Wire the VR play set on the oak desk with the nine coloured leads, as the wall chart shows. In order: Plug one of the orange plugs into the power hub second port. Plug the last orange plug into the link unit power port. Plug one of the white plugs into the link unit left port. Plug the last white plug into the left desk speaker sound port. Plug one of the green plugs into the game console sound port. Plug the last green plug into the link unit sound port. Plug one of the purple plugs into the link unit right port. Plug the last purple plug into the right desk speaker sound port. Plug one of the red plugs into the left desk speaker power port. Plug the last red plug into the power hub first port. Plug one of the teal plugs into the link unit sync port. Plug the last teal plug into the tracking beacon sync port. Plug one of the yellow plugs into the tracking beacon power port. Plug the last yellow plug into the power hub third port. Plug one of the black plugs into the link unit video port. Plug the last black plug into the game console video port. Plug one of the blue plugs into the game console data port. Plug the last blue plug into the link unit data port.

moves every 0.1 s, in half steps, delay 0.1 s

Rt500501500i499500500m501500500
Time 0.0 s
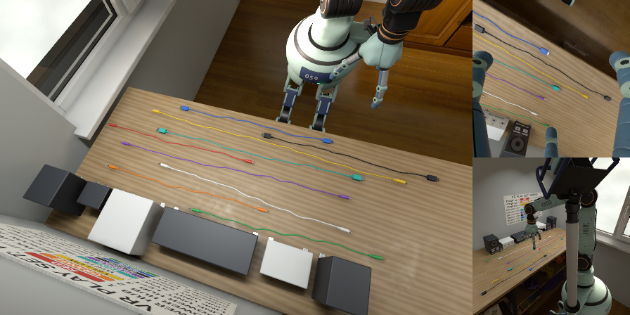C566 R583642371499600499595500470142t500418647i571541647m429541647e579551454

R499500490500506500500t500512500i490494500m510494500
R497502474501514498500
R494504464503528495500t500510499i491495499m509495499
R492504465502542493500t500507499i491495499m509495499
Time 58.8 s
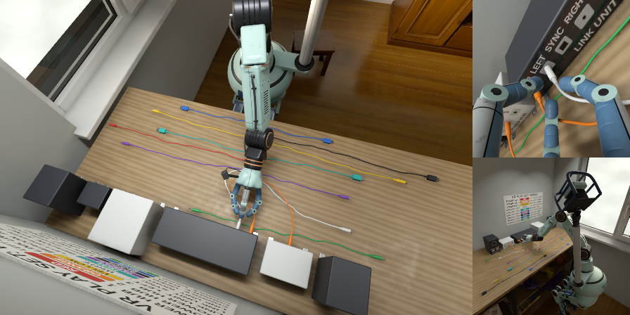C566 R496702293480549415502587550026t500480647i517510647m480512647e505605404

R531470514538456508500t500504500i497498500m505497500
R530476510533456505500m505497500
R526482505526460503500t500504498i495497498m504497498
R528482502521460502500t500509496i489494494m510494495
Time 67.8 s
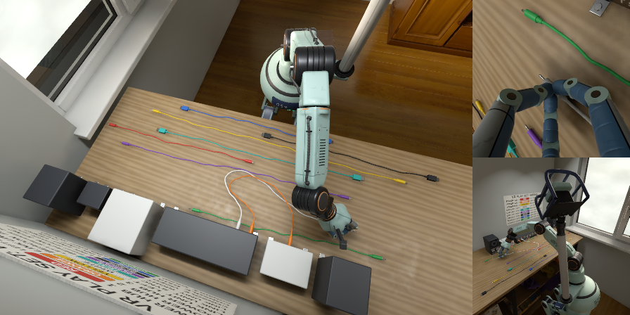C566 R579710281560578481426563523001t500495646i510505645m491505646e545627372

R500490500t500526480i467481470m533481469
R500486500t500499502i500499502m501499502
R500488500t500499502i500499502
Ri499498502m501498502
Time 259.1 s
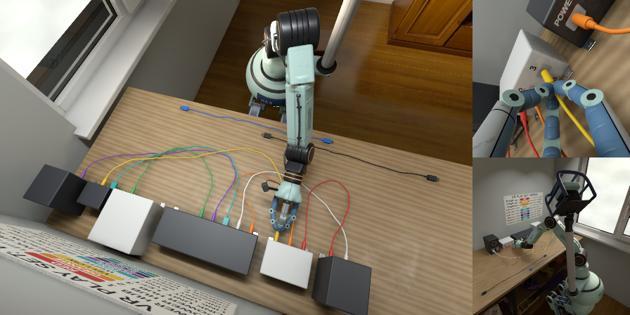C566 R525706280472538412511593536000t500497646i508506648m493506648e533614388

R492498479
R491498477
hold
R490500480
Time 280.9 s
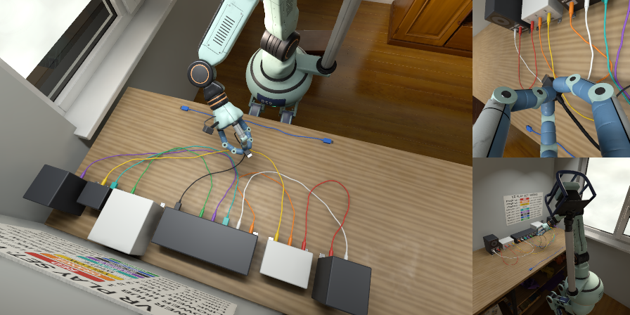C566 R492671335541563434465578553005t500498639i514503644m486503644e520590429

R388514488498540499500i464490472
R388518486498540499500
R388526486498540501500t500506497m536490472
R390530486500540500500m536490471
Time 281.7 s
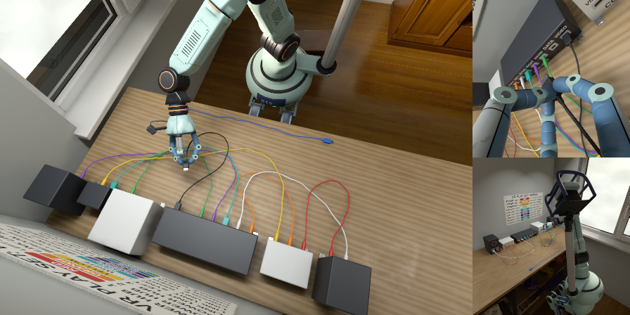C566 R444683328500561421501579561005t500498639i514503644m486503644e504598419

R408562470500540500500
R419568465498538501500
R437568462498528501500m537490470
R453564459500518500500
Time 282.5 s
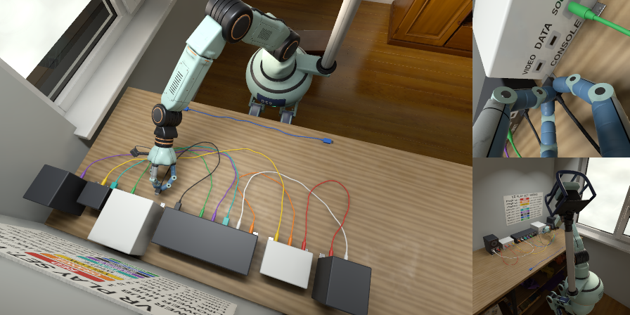C566 R421705315478561424518579558005t500498639i514503644m486503644e489614405

R500502500
hold
hold
Rm537490469
R500502492501500502500t500503498
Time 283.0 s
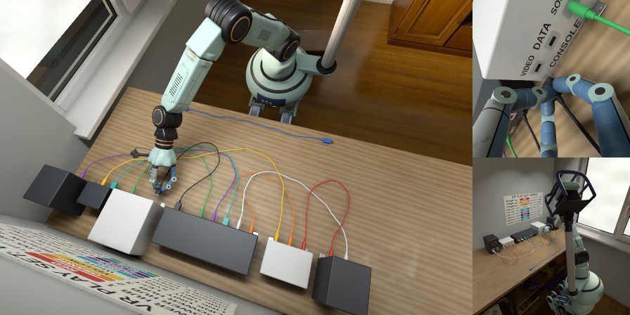C566 R421705315478561424518580558005t500498639i514503644m486503644e489614405

R496506480501500504500i463491471
R493506477t500503499i463491470m537490470
R494502479m537491471
R496500485
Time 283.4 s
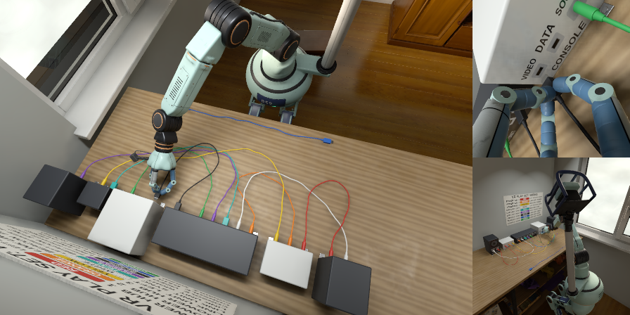C566 R420706311477561424517580558005t500497639i514503644m486503644e488616403

R497500488i463491471m537491470
R497500490
R497498490
R498498492t500503499
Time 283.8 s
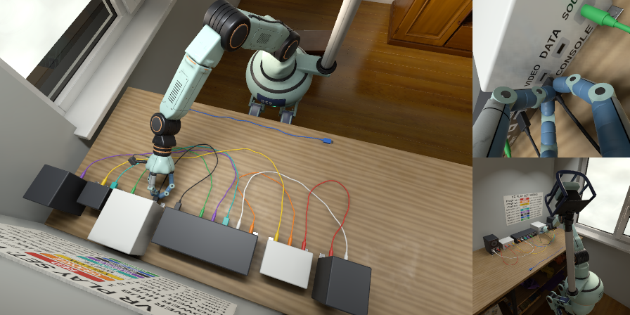C566 R419706309477561424517580558005t500497639i514503644m486503644e488618402

Ri464491472m536491472
hold
Rm537491471
Rt500502499i463491471
R498502494
R497502490
R496502487i464492472
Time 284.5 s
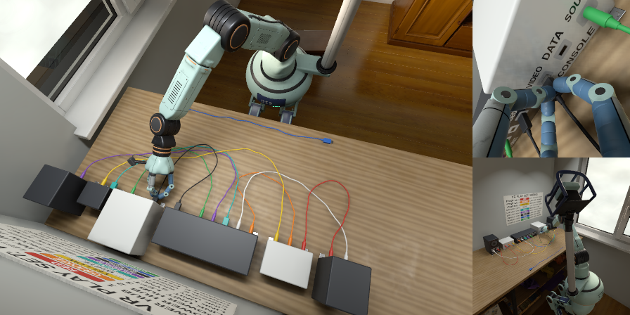C566 R419705308477561424517580558005t500497639i514503644m486503644e488618402

R496502485m536492472
R496502485t500501500
R495502483
R496504485
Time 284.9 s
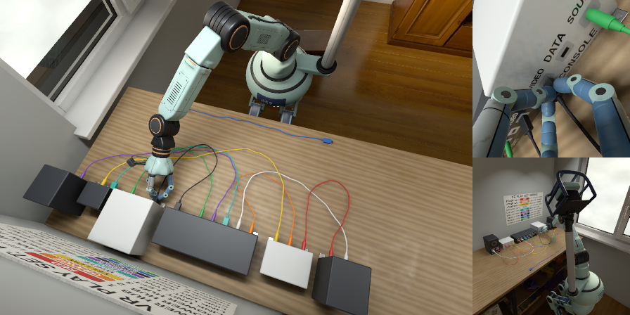C566 R419705307477561424517580558005t500498639i514504644m486504644e487619401

hold
hold
Rt500500501
R498502492i480493488m520493488
R499502498t500500499i499500500m501500500
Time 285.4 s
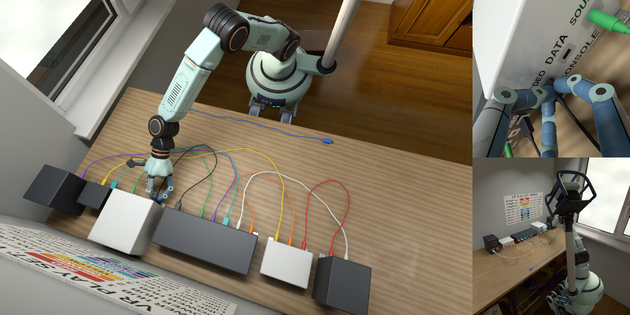C566 R418705307477561424517579558005t500498639i514504644m486504644e487619401

R500500500t500498500i501501500m499501500
R501500502t500496500i503502500m497502500
R502498506t500495501i502502500m497502500
R503494510
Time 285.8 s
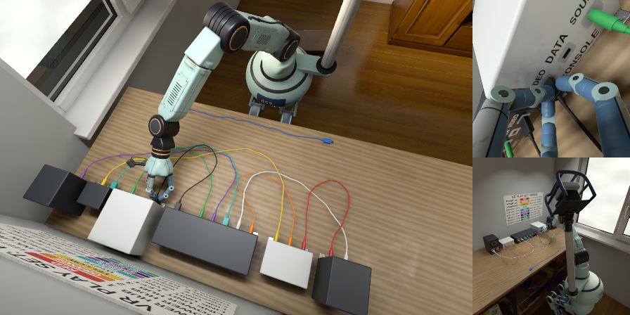C566 R419705307477561424517580558012t500494639i518506644m483505644e488618401

R506482519500504500500i501501500m500501500
R512468534501510498500t500493503i500501501m500502501
R520460557502524493500t500490505i501503501m499503501
R528456577505540488500t500489505i501504501m499504501
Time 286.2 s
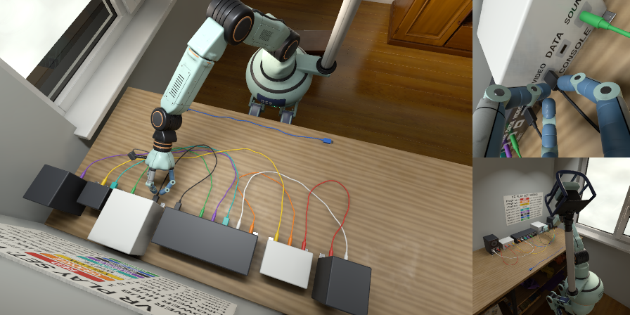C566 R421699315471561426524579556019t500487642i518508645m482508645e493610406

R536462596508552483500t500492503i501503501m498503501
R542472611508560483500t500495502i501502501
R536484598506552486500t500497502m499501501
R524496562504532493500t500498501
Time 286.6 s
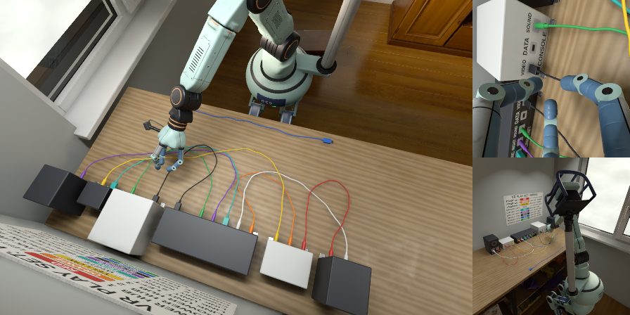C566 R428692336453568443552573544028t500478646i519511646m480511646e508597418

R511504532503518497500
R509506523501512498500t500499500
R509504523501512498500
R507502523501512498500
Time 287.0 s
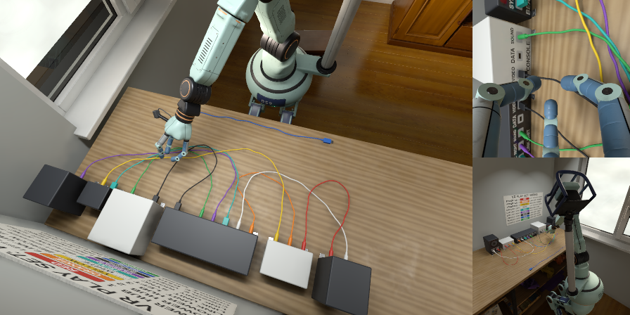C566 R430692343449570450559571539029t500477647i519511646m480511647e512595420

R506502521501510498500
R504502515499506498500
R502502508
hold
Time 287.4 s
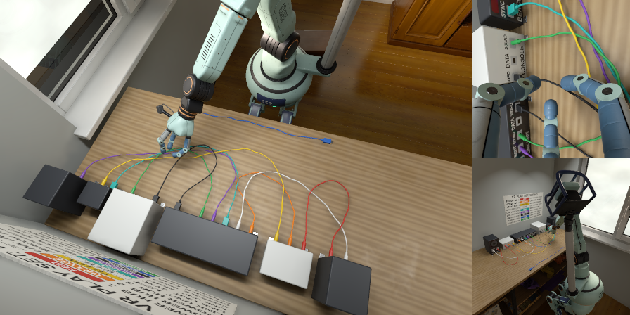C566 R431693346448571452562570536029t500477647i519511646m480511647e513594422

hold
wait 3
R505502524501510498500
R514506550504520493500
R525508572505534490500
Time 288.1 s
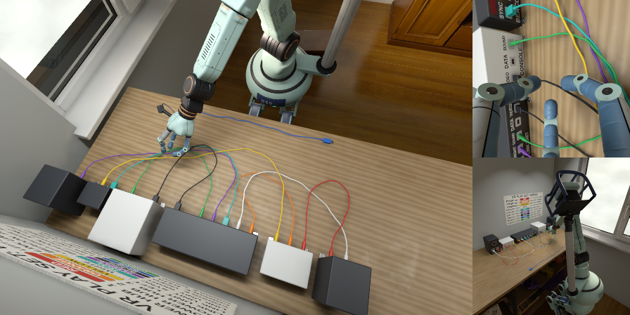C566 R431693350447572455565569533029t500477647i519511646m480511647e515592424

R529512587508546491500
R533516599507556494500
R535520608508562498500
R537524614510562505500
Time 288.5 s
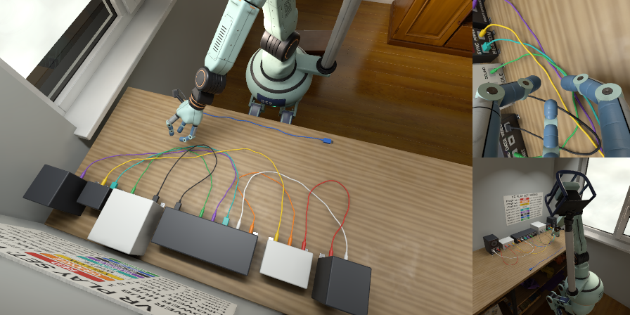C566 R438696370439576479576564510029t500477647i519511646m480511647e522589430

R535526613510560512500
R529526602509552516500
R524528591511544516500
R518530570512530511500
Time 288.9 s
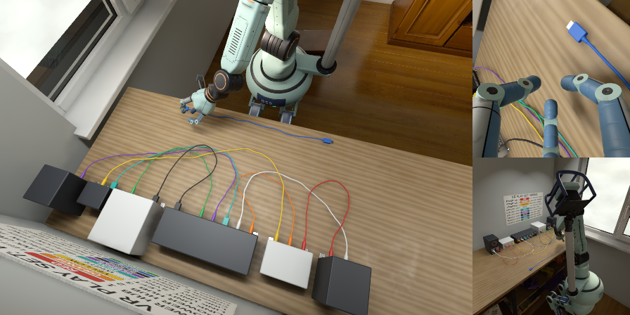C566 R444701394430571510569571483029t500477647i519511646m480511647e522589429

R509528547512518505500
R503520526
hold
hold
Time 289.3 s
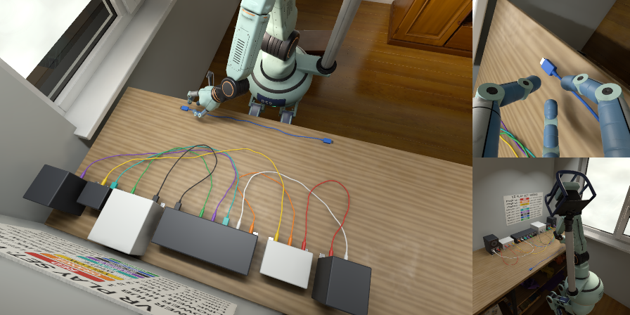C566 R446706403429567522564574480029t500477647i519511646m480511647e520591426

hold
R488502503
R475502507
R465504510502498499500
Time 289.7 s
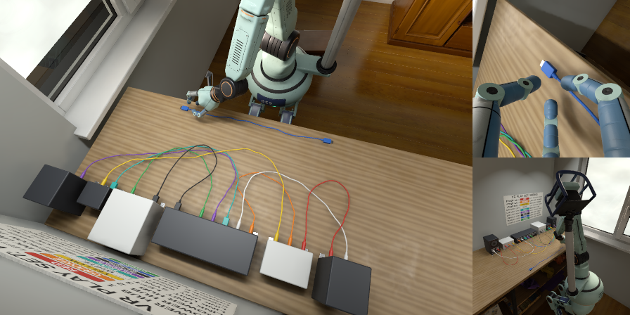C566 R444706404429567522564574480029t500477647i519511646m480511647e519591425

R459508510
R462514511
R467518509
R477520507
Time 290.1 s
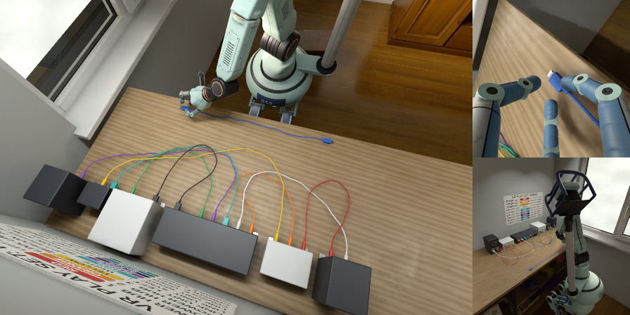C566 R436709406429567522565574481029t500477647i519511646m480511647e515593422

R487522504
R492518502
R496514501
hold
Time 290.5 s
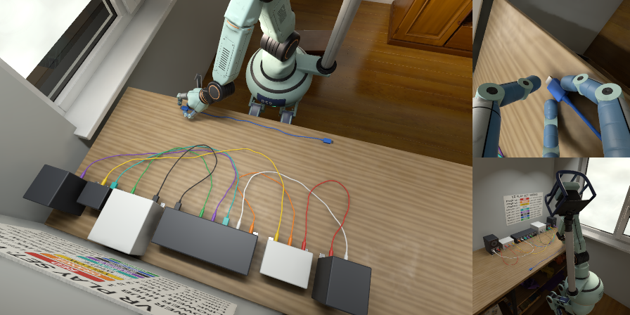C566 R433713406429567522564574481029t500477647i519511646m480510646e511595419

R500504500500498500500m500502500
Ri501502501
Rm499503501
Rt500505500i496500501m504501501
Rm504500501
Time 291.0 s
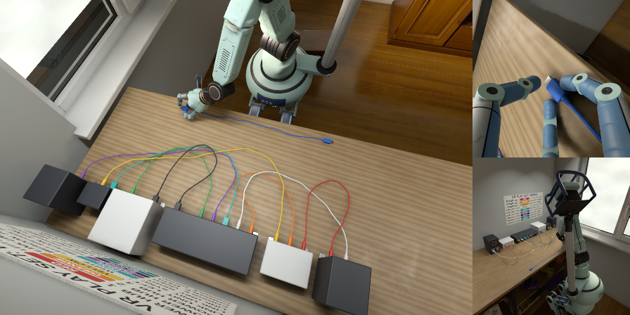C566 R433713406429567521565574482028t500477647i519510646m480509646e511595419

Rt500505500i496499500m504499500
Rt500503499i496499499m504499499
Rt500509496i487494494m512495494
Rt500515492i480490488m520490488
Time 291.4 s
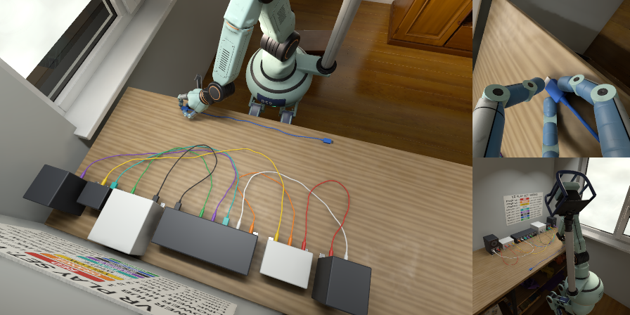C566 R433713406429567521565574482019t500483646i516508646m484508646e511595419

Rt500513493i479490487m521490487
Rt500506496i481493489m519493489
Rt500498501i485498493m515498493
R500496500t500497502i486499494m514499494
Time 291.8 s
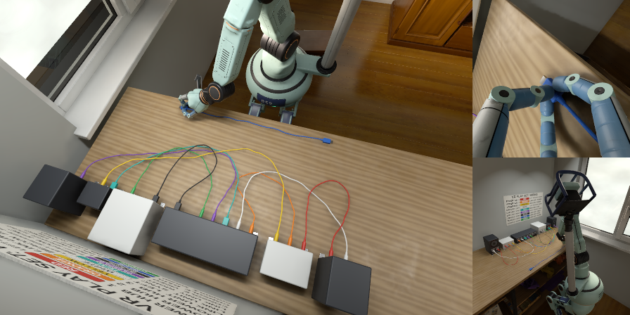C566 R433713406429567521565574482007t500495640i514502644m485502644e511595419

R500492500t500500501i482496491m518497491
R500492500t500510494i472491481m528491482
R500492500t500515490i467488475m533488476
R500488500m533488475
